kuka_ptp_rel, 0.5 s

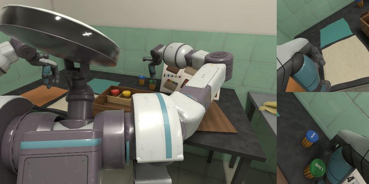R joints -35 133 71 79 78 -56 34, 970 -348 876, 1 -9 -100, 100 4 1, 51, tips 21 9 153, 22 107 154, 9 54 92. L joints 121 69 -61 124 75 -83 42, 681 277 959, 0 0 -100, -98 20 0, 48, tips 21 -24 153, 30 -92 154, 6 -92 154. Torso joints 227. Base. Camera -237 -115 1334, 90 -9 -43, -9 -100 3

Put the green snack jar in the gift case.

R: PTP_REL {A1 -1.04, A2 -0.10, A3 -0.92, A4 0.32, A5 -0.97, A6 1.65, A7 1.05}
R: GRIP(51.1)
L: GRIP(48.0)
